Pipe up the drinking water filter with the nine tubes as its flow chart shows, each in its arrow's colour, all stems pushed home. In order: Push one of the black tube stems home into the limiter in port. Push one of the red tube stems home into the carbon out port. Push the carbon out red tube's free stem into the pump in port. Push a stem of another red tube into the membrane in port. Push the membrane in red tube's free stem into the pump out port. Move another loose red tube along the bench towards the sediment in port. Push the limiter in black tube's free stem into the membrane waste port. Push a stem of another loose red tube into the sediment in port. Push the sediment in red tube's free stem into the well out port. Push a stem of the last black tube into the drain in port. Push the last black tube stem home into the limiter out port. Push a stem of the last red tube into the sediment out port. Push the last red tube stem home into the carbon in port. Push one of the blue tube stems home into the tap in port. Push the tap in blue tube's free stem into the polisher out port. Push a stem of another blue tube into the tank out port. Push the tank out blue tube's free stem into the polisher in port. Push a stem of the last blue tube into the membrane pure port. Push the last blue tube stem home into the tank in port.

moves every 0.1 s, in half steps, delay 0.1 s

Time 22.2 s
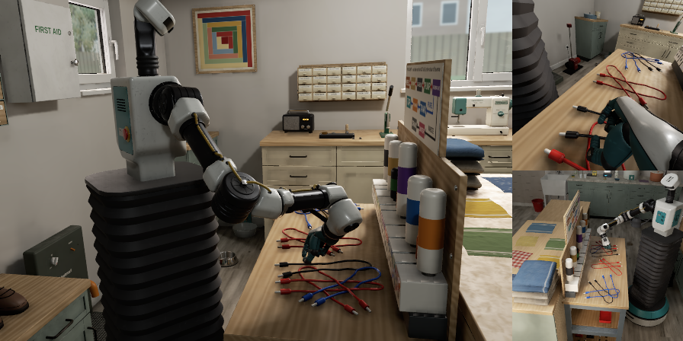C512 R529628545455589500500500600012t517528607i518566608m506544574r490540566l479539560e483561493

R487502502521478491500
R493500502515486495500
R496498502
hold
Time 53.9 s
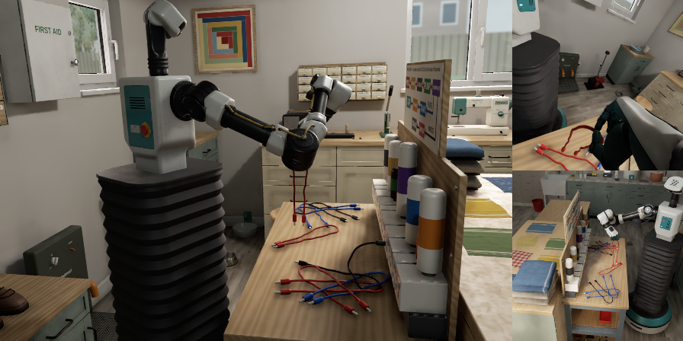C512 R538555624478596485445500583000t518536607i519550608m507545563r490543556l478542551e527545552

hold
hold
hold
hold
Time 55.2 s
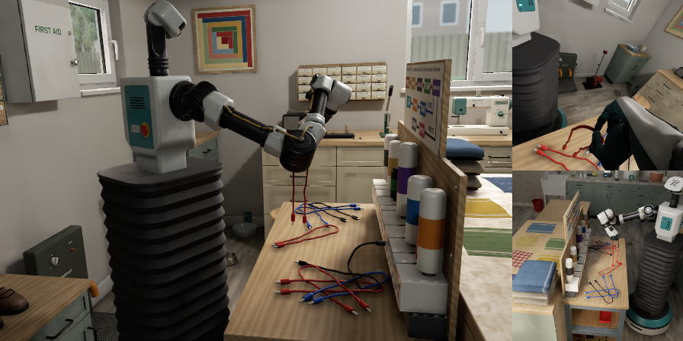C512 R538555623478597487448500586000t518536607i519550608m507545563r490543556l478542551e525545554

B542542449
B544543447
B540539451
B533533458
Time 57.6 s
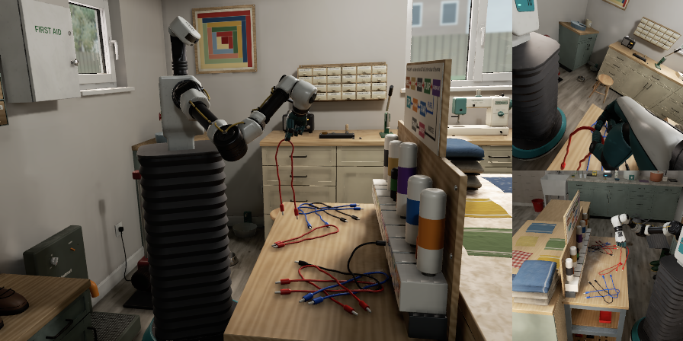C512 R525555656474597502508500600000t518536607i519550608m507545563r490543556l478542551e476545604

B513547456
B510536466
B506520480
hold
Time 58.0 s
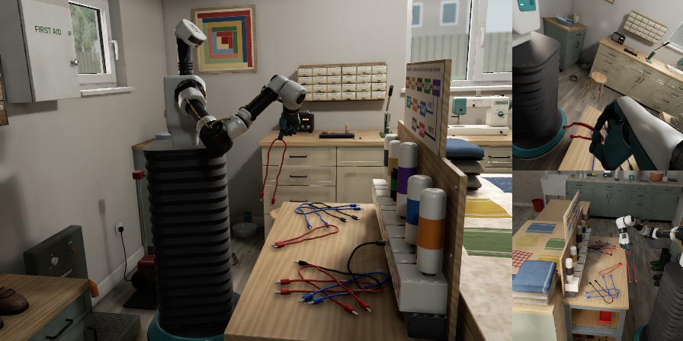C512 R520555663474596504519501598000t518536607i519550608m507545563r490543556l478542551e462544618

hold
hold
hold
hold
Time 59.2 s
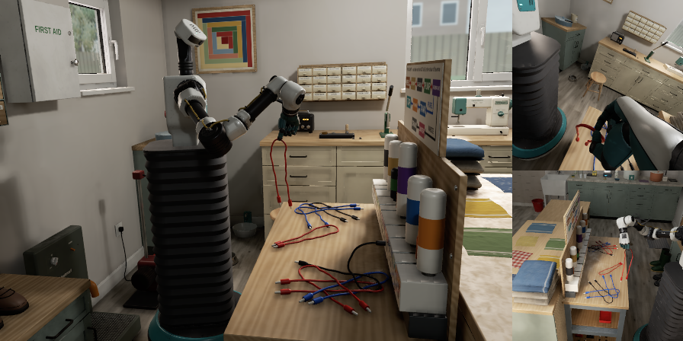C512 R520556662474596505520500598000t518536607i519550608m507545563r490543556l478542551e461545619

R509500521493530515500
R510500525490538518500
R512500526490546521500
R512500529492550522500
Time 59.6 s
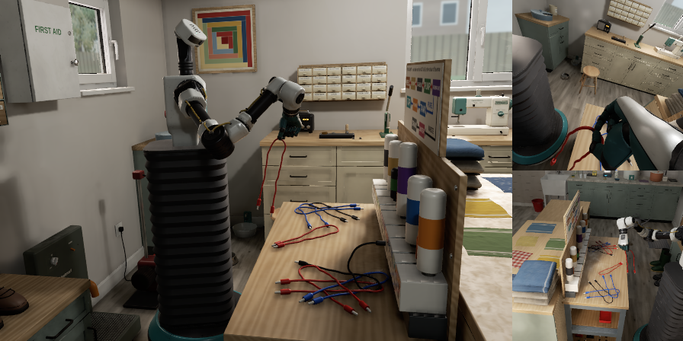C512 R521556665466594506539508592000t518536607i519550608m507545563r490543556l478542551e463548622

R512502529493552523500
R512502529496550523500
R512502526496550523500
R512504526499552523500
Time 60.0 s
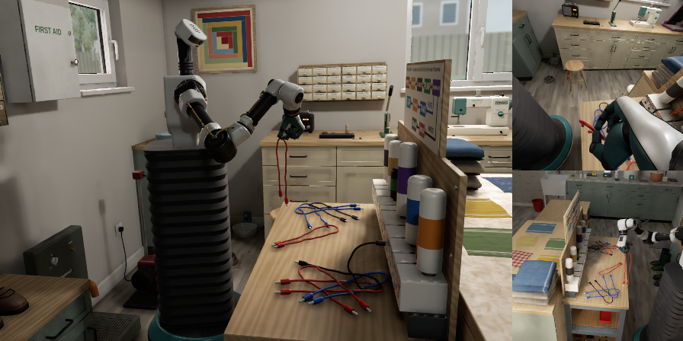C512 R523557671455588516565519573000t518536607i519550608m507545563r490543556l478542551e465552625

R510504525500552521500
R510504525502552520500
R509502523503552521500
R509504523504552520500
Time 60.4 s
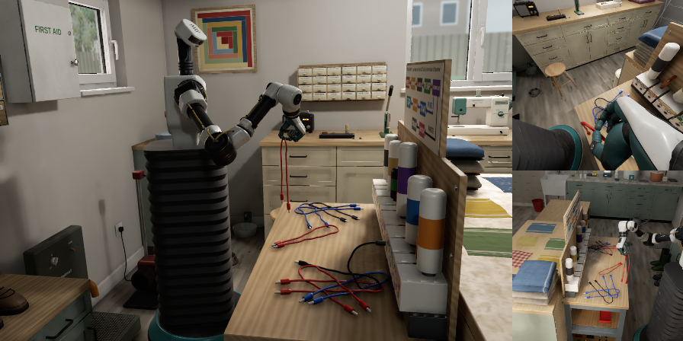C512 R526558675452581533583530548000t518536607i519550608m507545563r490543556l478542551e465555627

R509506523504552520500
R510506522506554518500
R509508521507554516500
R509508518505554515500
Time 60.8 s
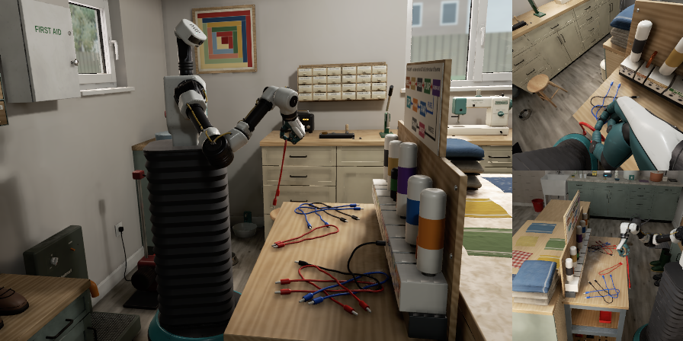C512 R528559680456574552590540519000t518536607i519551608m507545563r490543556l478542551e462557628

R507512514504554514500
R507514511502554513500
R505524497497554510500
R503532481489554507500
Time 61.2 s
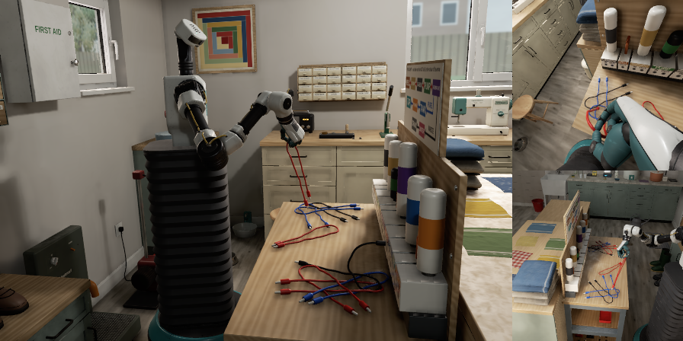C512 R530562683471569567587548488000t518536607i519551608m507545563r490543556l478542551e458559627

R499542457479550500500
R497548439471546497500
R495548422465542491500
R496546415462540489500
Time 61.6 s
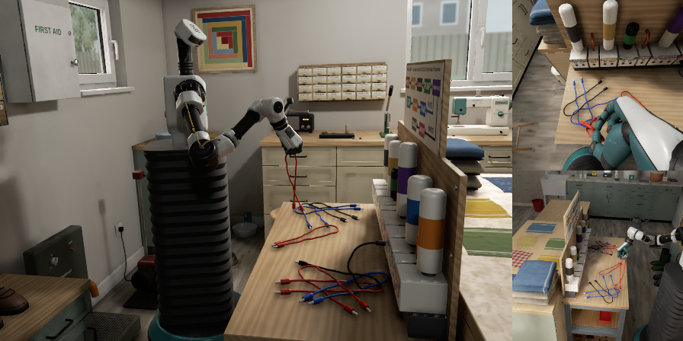C512 R531571673492578563577544455000t518536607i519551608m507545563r490543556l478542551e450561625

R496542410459538486500
R498544407459538486500
R500546405458538491500
R500548405460538495500
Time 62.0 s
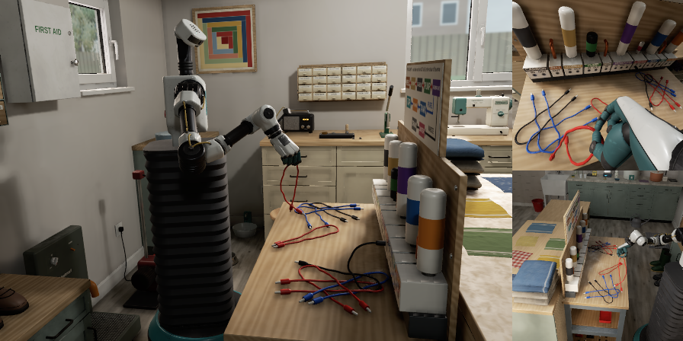C512 R531580654513591540565523428000t518536607i519551608m507545563r490543556l478542551e440561623

R498554404462542502500i507474475
R497558405467542508500
R498564407473544514500
R500568408479544519500
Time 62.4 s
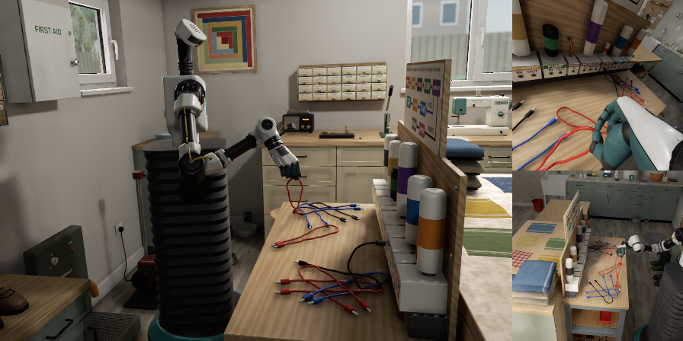C512 R531590635519597514543505410000t518536607i519551608m507545563r490543556l478542551e437573635

R500576411486546520500
R500580416490544521500
R501588422494538519500
R500592429497530516500
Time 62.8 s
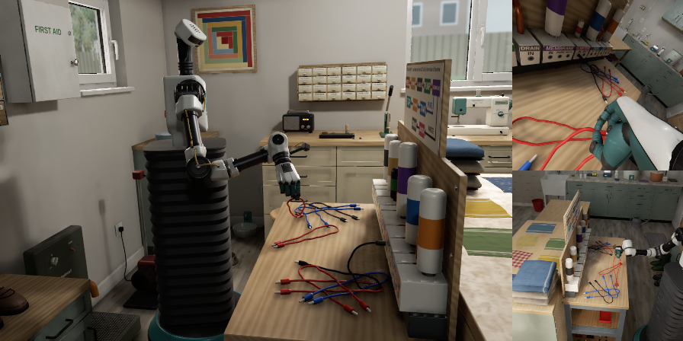C512 R530605617509600501515500401000t518536607i519551608m507545563r490543556l478542551e443578643

R498596438498522512500
R497596448499518507500
R500586460500512506500
R499574470
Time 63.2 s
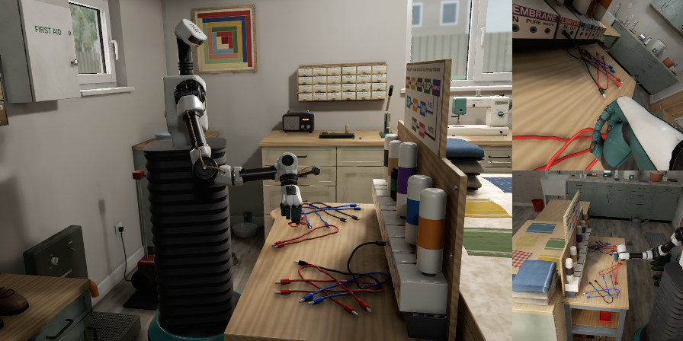C512 R530624605501600500501500400000t518536607i519551608m507545563r490543556l478542551e448579646

R500558482
R499546486
R501524493
hold
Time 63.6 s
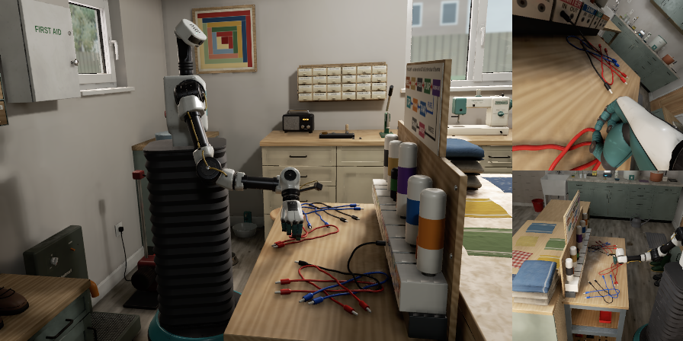C512 R530635601500600500499500400000t518536607i519551608m507545563r490543556l478542551e451580649

hold
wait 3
R497496503
hold
hold
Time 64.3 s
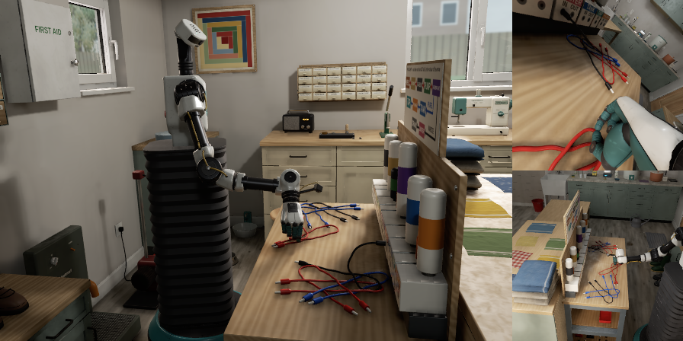C512 R530635601500600500500500400000t518536607i519551608m507545563r490543556l478542551e452580649

hold
Ri507475476
Rt502520488i504483486m500500502r500500502l500499501
Rt499498503i499507502m500497504r500498506l501499503
Rt497481507i496529507m500499509l501498507
Rt497475507i496534506m500500506r500499507l501499505
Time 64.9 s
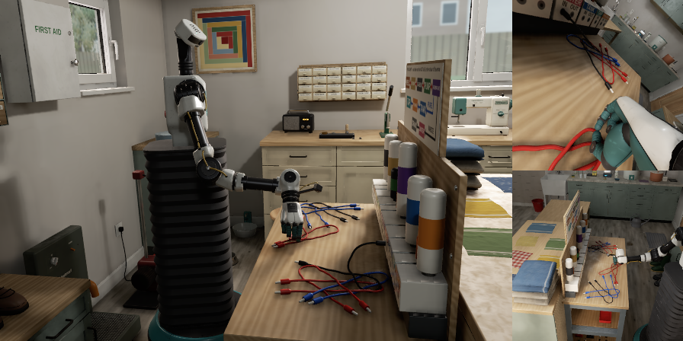C512 R530635601500600500500500400000t517536609i519554609m507543566r490541560l478540553e452580649

Rt498480503m500501506
Rt499489500i499509500m500500504r500499503l500500502
Rt500496500i500501500r500500502
Rl500500502
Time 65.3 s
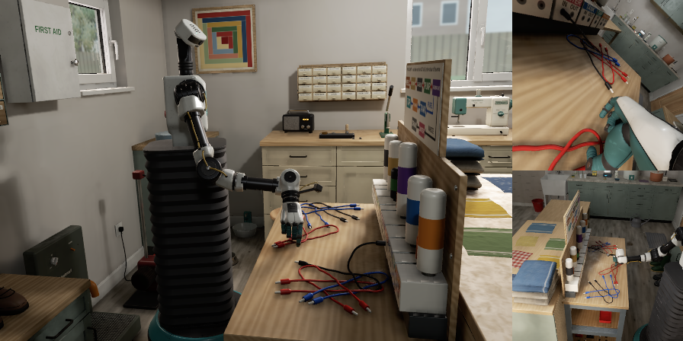C512 R530635601500600500499500400038t514511614i515584615m507543574r490540565l478539558e452580649

hold
R499496504
R499496507
R498496509
R499496510
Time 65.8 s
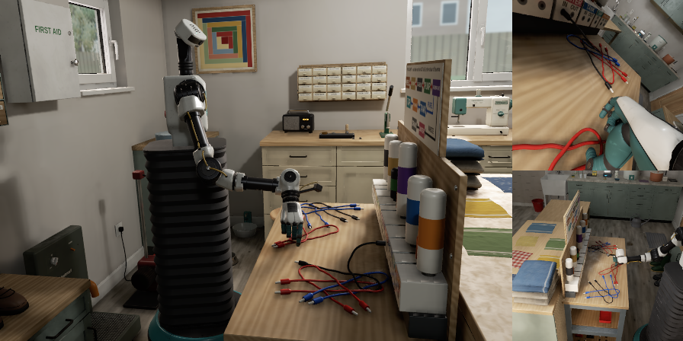C512 R530635602500600500500500400038t515510614i515584615m507543574r490541566l478540559e451580649

R499496510
R500498513
R500498513
R500498513
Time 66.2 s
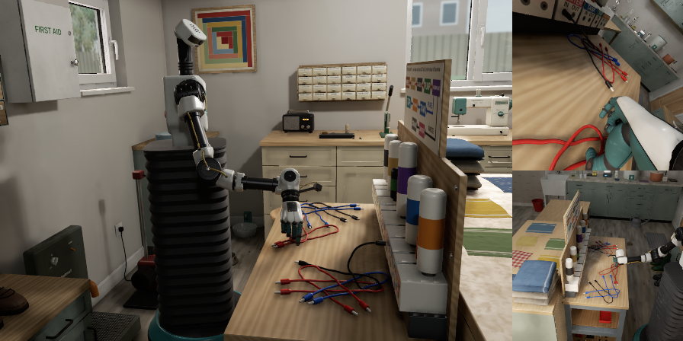C512 R530635603500600500499500400038t515510614i515584615m507543574r490541566l478540559e451581650

R501496511
R500496513
R500494513
R498484509
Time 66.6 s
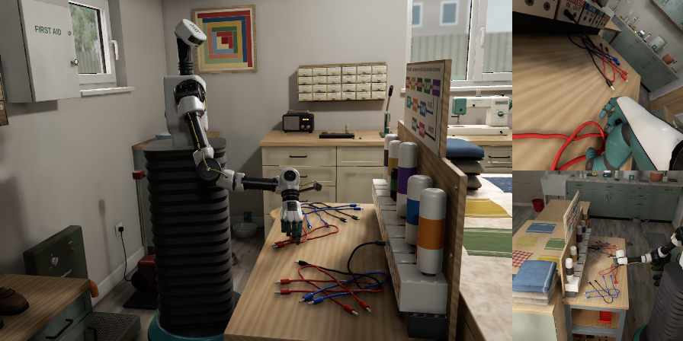C512 R530635605500600500500500400038t515510614i515584615m507543574r490541566l478540559e451581652

R499472504
R499466502
R499466502
R499476502
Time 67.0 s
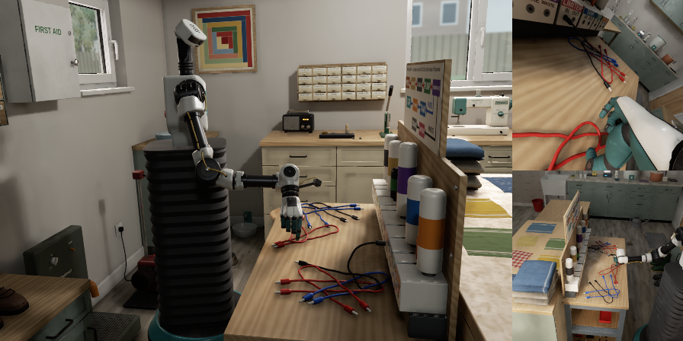C512 R530631606500600500499500400038t515510614i515584615m507543574r490541566l478540559e450581651

hold
hold
hold
R501496511498490499500t502509493i502489493
R503496524498478496500t502512492i502488493
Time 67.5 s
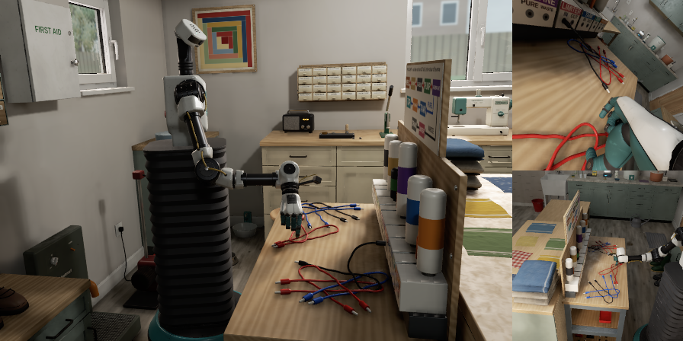C512 R530629606500600500500500400037t515511614i515583615m507543574r490541566l478540559e450581650

R504496538498462490500i501490495
R505494546498452487500t501506498i501493499
R506494552499444486500t501507500i500494500
R507494556502440486500t500502500i500499499
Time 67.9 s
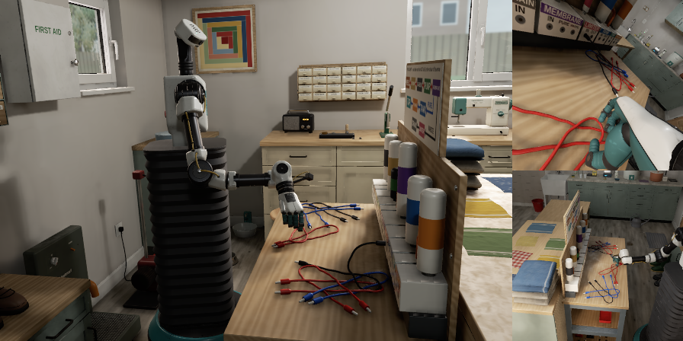C512 R531629613506600499525498403018t517523607i517569608m507543574r490541566l478540559e443582650

R509496560503438484500t500504498i501492497m500500498r500500498l501500499
R509496560505436485500t500500499i500498500m499500500r500500499l501500500
R509496560506436484500t500502500
R510494559507436485500t501508497i501493497m500500499r500500499l500500499
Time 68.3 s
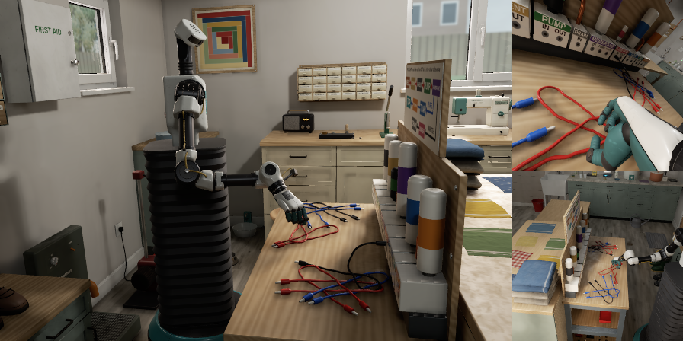C512 R533628624515599505561495421012t517527606i518564607m506543574r490541565l479539559e431582647

R509496560509436487500t500501500i500501500m500500501r500500501l500500501
R510496559510436488500t500499501m500500501
R510496559512436489500
R512496557513438490500
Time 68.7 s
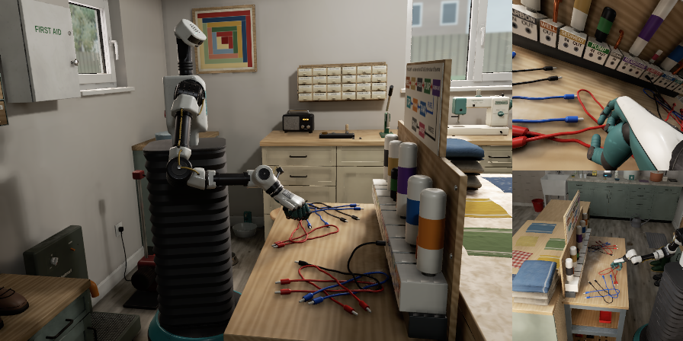C512 R535628636519597518588492452010t517529606i518565607m506543574r490540566l479539560e424578641

R512496557512440492500
R511496552514444493500
R511496546512450495500
R509496539511458496500
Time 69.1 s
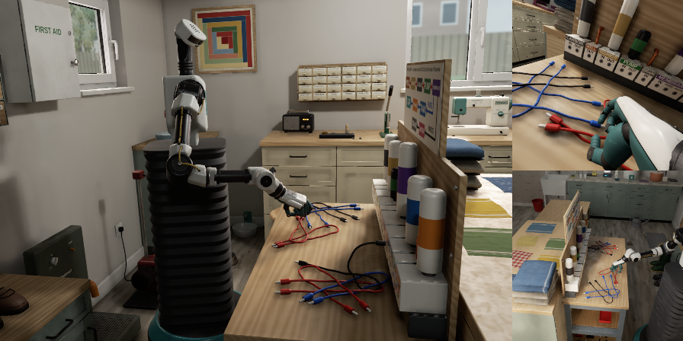C512 R537628646514594532599489488011t517529606i518566608m506543574r490541566l479539560e425574636

R507496529508468499500
R505496522506476500500
R504494514503486500500
R501496508
